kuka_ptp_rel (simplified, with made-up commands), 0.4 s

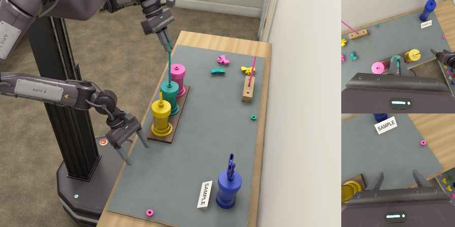R joints -38 38 -20 114 24 -45 44, 333 -309 895, 53 -22 -82, -38 -93 1, 83. L joints -6 11 -37 135 -24 -95 39, 362 -1 1126, 45 -21 -87, -42 -91 0, 6. Torso joints 929. Base. Camera 614 -995 1823, -17 69 -71, 97 24 1

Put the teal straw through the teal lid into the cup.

L: PTP_REL {A1 0.39, A2 1.79, A3 -0.75, A4 -1.01, A5 -0.07, A6 1.93, A7 1.70}
L: GRIP(0.0)
